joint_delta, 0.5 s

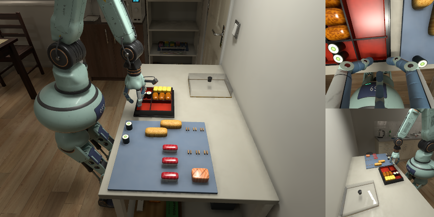R joints 12 10 142 6 21 108, 278 -58 74, 0 1 -100, -58 -82 -1, 36, tips 0 -26 147, 22 13 147, -22 13 147. Torso joints 291. Base. Camera 424 -834 641, -2 79 -62, 100 3 0

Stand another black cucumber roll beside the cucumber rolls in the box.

R706538446526526336501t500500500i500500500m501499500 B500500500
